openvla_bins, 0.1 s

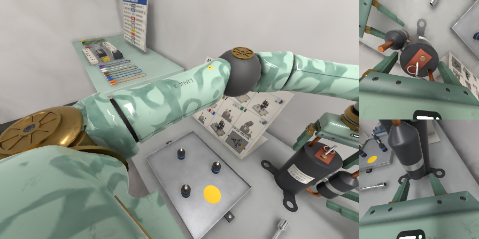R 455 231 410, -51 -9 85, 80 -41 44, 52. L 396 99 396, 0 73 69, -87 -34 36, 103. Base. Head 54 43. Camera 521, 0 -73 -68

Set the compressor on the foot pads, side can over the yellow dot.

124 127 134 128 128 128 121 128 130 130 128 128 128 239 128 128 128 128 128
